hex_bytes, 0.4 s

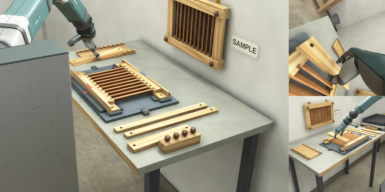R -199 664 1672, 43 90 13, -34 2 94, 26, tips 15 18 124, 15 74 125, 6 45 64. Base. Camera 763, 1 46 89, 100 -1 0

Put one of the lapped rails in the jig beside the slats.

7CE944948800800800E37800800800800800800800800800800800800
